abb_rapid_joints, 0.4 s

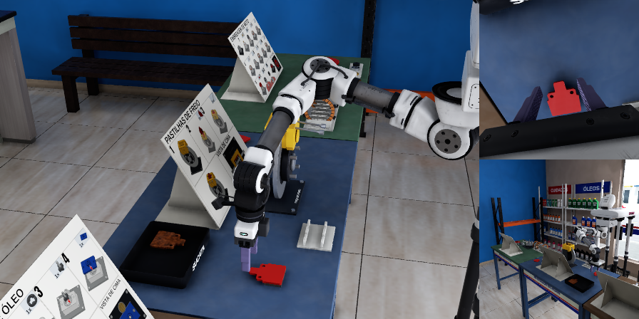R joints 17 105 -110 103 -80 67 78, 675 258 50, 2 1 -100, 7 -100 0, 62. Torso joints 664. Base. Camera 312 1383 943, 28 -84 -47, -95 -31 -2
MoveAbsJ [16.8,104.7,-110.2,102.8,-80.1,67.1,77.9], vmax, fine, tool0;
g_MoveTo 62.4;
Set_torso [664.3];
Set_base [0.0,0.0,0.0];

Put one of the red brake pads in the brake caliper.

MoveAbsJ [16.2,103.6,-110.8,103.0,-79.8,67.0,78.3], vmax, fine, tool0;
Set_base [-0.1,-0.2,0.0];
